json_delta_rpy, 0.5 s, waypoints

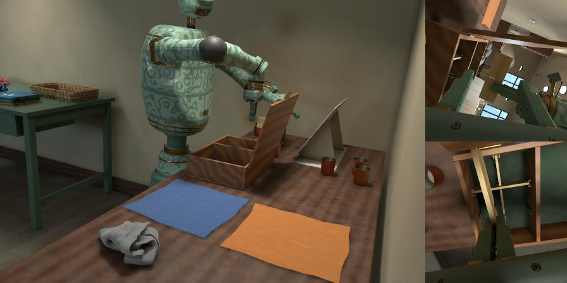R 413 -110 198, 0 0 -100, 3 -100 0, 4. L 480 42 188, 10 -98 -16, 16 -14 98, 61. Base. Camera 846 -1551 516, -37 89 -28, 91 40 7

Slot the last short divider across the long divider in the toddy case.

{"right": {"position": {"x": -10.0, "y": -6.9, "z": -6.9}, "rotation": {"roll": 0.1, "pitch": 0.0, "yaw": 13.9}, "grip": 0.00}, "left": {"position": {"x": -0.2, "y": 38.1, "z": -7.4}, "rotation": {"roll": 13.5, "pitch": 10.0, "yaw": 12.7}, "grip": 0.53}}
